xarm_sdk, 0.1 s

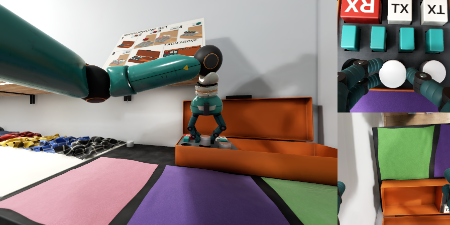R 394 -318 341, 0 0 -100, 0 100 0, 126, tips 0 -75 146, 12 74 147, -12 74 147. L 581 2 100, 43 -1 -90, -3 -100 -1, 28, tips 0 23 145, 12 -21 147, -12 -23 147. Base. Head 15 0. Camera 177 23 182, 97 26 0, 26 -97 0
right.set_servo_cartesian([394.4, -318.2, 341.2, -179.9, -0.1, -179.9])
right.set_gripper_position(850)
right.move_thumb(0.0, -74.9, 145.6)
right.move_index(11.5, 73.6, 146.7)
right.move_middle(-11.5, 73.6, 146.7)
left.set_servo_cartesian([581.1, 2.0, 100.5, -179.6, -25.5, -1.9])
left.set_gripper_position(191)
left.move_thumb(0.0, 23.3, 145.4)
left.move_index(11.5, -21.5, 146.6)
left.move_middle(-11.5, -22.9, 146.5)
base.move(0.0, 0.0, 0.0)
head.move(15.0, 0.0)

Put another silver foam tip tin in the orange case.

left.set_servo_cartesian([582.2, 2.2, 98.9, -179.9, -25.6, -1.8])
left.set_gripper_position(94)
left.move_thumb(0.0, 12.2, 142.1)
left.move_index(11.5, -13.2, 144.2)
left.move_middle(-11.5, -15.0, 144.7)
base.move(0.2, 0.0, 0.0)
head.move(15.1, 0.1)
